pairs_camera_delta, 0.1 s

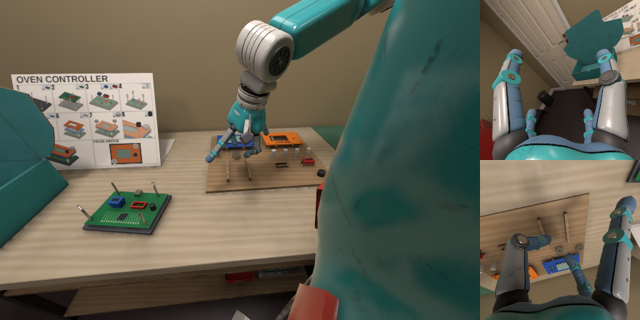R 0 -33 412, -18 64 75, -63 -66 42, 32, tips 0 -27 122, 92 0 112, 0 19 121, -95 0 109. L -453 136 -230, -60 -41 68, 78 -50 39, 126, tips 0 73 123, 73 0 123, 0 -73 123, -73 0 123. Base. Head -55 36. Camera 343, 0 -81 -59

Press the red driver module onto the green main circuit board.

R: position x=+49 y=-7 z=+15 rotation rx=-0.5 ry=+6.9 rz=+5.0 grip=-19 thumb thumb_x=+0 thumb_y=+13 thumb_z=-4 index index_x=+2 index_y=+0 index_z=-2 middle middle_x=+0 middle_y=-13 middle_z=-6 ring ring_x=+2 ring_y=+0 ring_z=+2 | L: position x=+0 y=+0 z=+0 | base forward=+0 left=+0 turn_left=+0.0
